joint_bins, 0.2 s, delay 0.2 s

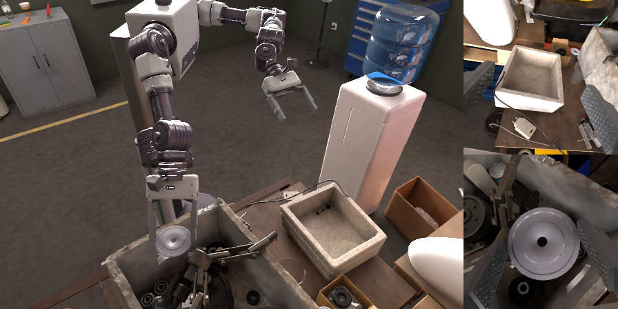R joints 27 34 64 104 -51 -109 -131, 331 -742 270, 14 -65 -75, -98 -22 1, 81. L joints 86 -1 -85 92 -34 -39 -75, 570 -283 336, 57 -71 -41, -78 -62 0, 104. Torso joints 933. Camera 564 -1108 868, -18 73 -66, 97 22 -2

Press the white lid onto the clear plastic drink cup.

129 134 81 125 132 120 170 165 128 128 128 128 128 128 128 255 128
